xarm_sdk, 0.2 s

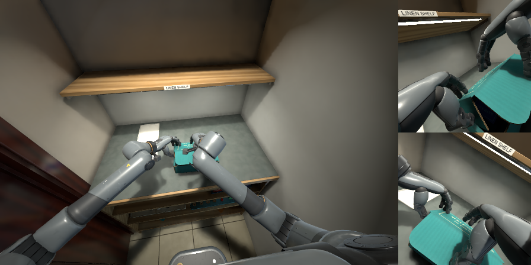R 533 -44 1011, 10 14 -98, 99 4 11, 83, tips 17 -3 124, 28 96 125, 6 96 125, -17 96 121. L 581 57 966, 10 -43 -90, -84 44 -31, 46, tips 16 -17 123, 27 -80 125, 6 -79 125, -15 -73 121. Base. Camera 131 -9 1525, 71 -9 -70, -13 -99 0
right.set_servo_cartesian([532.6, -43.6, 1011.1, 173.6, -7.8, 93.4])
right.set_gripper_position(734)
right.move_thumb(16.6, -3.3, 123.7)
right.move_index(28.1, 95.8, 125.0)
right.move_middle(5.6, 96.3, 124.7)
right.move_ring(-17.0, 96.4, 121.3)
left.set_servo_cartesian([581.5, 57.3, 966.4, -161.1, -18.7, -123.7])
left.set_gripper_position(404)
left.move_thumb(16.2, -17.0, 123.1)
left.move_index(26.5, -79.5, 125.1)
left.move_middle(5.6, -78.8, 125.0)
left.move_ring(-14.9, -72.7, 120.8)
base.move(0.0, 0.0, 0.0)

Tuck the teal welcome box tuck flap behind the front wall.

right.set_servo_cartesian([537.9, -45.4, 995.6, 174.1, -8.2, 93.3])
right.set_gripper_position(737)
right.move_thumb(16.7, -3.4, 123.8)
right.move_index(28.5, 96.0, 125.0)
right.move_middle(5.6, 96.7, 124.7)
right.move_ring(-17.4, 96.6, 121.3)
left.set_servo_cartesian([581.4, 56.1, 965.6, -161.3, -18.7, -123.6])
left.set_gripper_position(397)
left.move_thumb(17.0, -17.2, 123.2)
left.move_index(26.5, -78.9, 125.1)
left.move_middle(5.6, -76.8, 124.7)
left.move_ring(-15.1, -72.6, 120.8)
